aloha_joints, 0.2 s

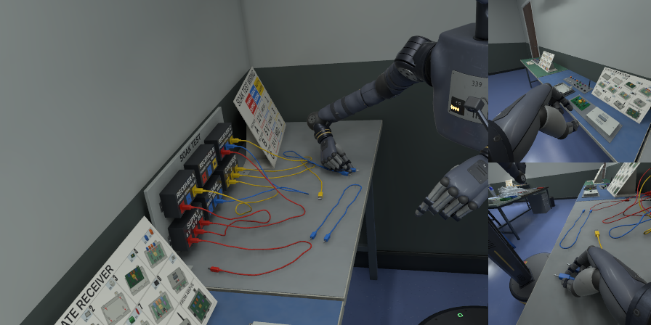R joints -39 51 32 59 110 -101 -80, 113 -531 14, -41 53 -75, 79 62 1, 0, tips 16 37 124, 16 58 126, 6 44 68, -10 40 61, -21 40 55. L joints 31 25 14 128 39 -98 47, 533 279 384, 41 -52 -74, -89 -40 -21, 11, tips 15 -28 124, 15 -65 126, 6 -43 74, -10 -40 66, -22 -39 59. Torso joints 758. Base. Camera 1182 953 953, -37 -82 -43, -87 47 -15
[0.535, 0.431, 0.239, 2.241, 0.673, -1.713, 0.823, 0.11, 0.015, -0.028, 0.124, 0.015, -0.065, 0.126, 0.006, -0.043, 0.074, -0.010, -0.040, 0.066, -0.022, -0.039, 0.059, -0.687, 0.881, 0.554, 1.025, 1.915, -1.768, -1.389, 0.00, 0.016, 0.037, 0.124, 0.016, 0.058, 0.126, 0.006, 0.044, 0.068, -0.010, 0.040, 0.061, -0.021, 0.040, 0.055, 0.758, 0.000, 0.000, 0.000]

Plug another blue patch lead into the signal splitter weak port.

[0.539, 0.430, 0.233, 2.244, 0.670, -1.717, 0.827, 0.11, 0.015, -0.028, 0.124, 0.015, -0.064, 0.126, 0.006, -0.043, 0.074, -0.010, -0.040, 0.066, -0.022, -0.039, 0.059, -0.680, 0.881, 0.542, 1.010, 1.905, -1.764, -1.395, 0.00, 0.018, 0.061, 0.114, 0.021, 0.031, 0.114, 0.006, 0.044, 0.066, -0.010, 0.040, 0.058, -0.021, 0.041, 0.053, 0.758, 0.000, 0.000, 0.000]
